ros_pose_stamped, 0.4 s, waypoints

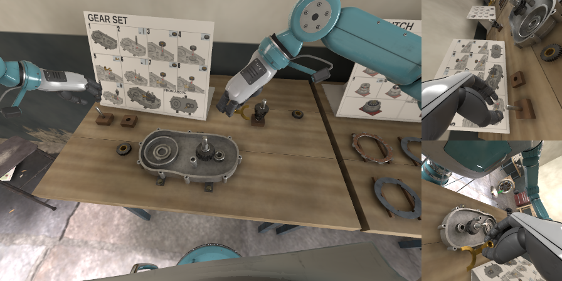R 468 -100 168, 32 11 -94, -47 88 -6, 9, tips 15 35 124, 24 60 126, 6 59 125. L 619 325 105, 37 6 -93, -33 94 -7, 23, tips 15 -28 125, 23 -65 125, 6 -66 125. Base. Head -6 55. Camera 161 -8 478, 57 -6 -82, -11 -99 0
right_pose: {position: {x: 0.4680, y: -0.1000, z: 0.1685}, orientation: {x: -0.241, y: 0.955, z: 0.015, w: 0.173}}
right_gripper: {position: 0.0090}
right_thumb: {thumb_x: 0.0150, thumb_y: 0.0353, thumb_z: 0.1241}
right_index: {index_x: 0.0237, index_y: 0.0595, index_z: 0.1255}
right_middle: {middle_x: 0.0058, middle_y: 0.0593, middle_z: 0.1249}
left_pose: {position: {x: 0.6195, y: 0.3249, z: 0.1048}, orientation: {x: -0.170, y: 0.967, z: -0.004, w: 0.191}}
left_gripper: {position: 0.0229}
left_thumb: {thumb_x: 0.0146, thumb_y: -0.0277, thumb_z: 0.1245}
left_index: {index_x: 0.0235, index_y: -0.0654, index_z: 0.1251}
left_middle: {middle_x: 0.0060, middle_y: -0.0657, middle_z: 0.1251}
base: {forward: 0.0000, left: 0.0000, turn_left: 0.000}
head: {pan: -0.112, tilt: 0.963}

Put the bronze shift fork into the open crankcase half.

right_pose: {position: {x: 0.4194, y: -0.0249, z: 0.1684}, orientation: {x: -0.502, y: 0.859, z: 0.003, w: 0.102}}
right_gripper: {position: 0.0000}
right_thumb: {thumb_x: 0.0166, thumb_y: 0.0470, thumb_z: 0.1207}
right_index: {index_x: 0.0223, index_y: 0.0527, index_z: 0.1234}
right_middle: {middle_x: 0.0057, middle_y: 0.0539, middle_z: 0.1227}
left_pose: {position: {x: 0.6197, y: 0.3251, z: 0.1054}, orientation: {x: -0.170, y: 0.967, z: -0.005, w: 0.192}}
left_gripper: {position: 0.0230}
left_thumb: {thumb_x: 0.0146, thumb_y: -0.0278, thumb_z: 0.1245}
left_index: {index_x: 0.0234, index_y: -0.0654, index_z: 0.1251}
left_middle: {middle_x: 0.0059, middle_y: -0.0652, middle_z: 0.1251}
base: {forward: -0.0001, left: 0.0002, turn_left: 0.000}
head: {pan: -0.110, tilt: 0.962}
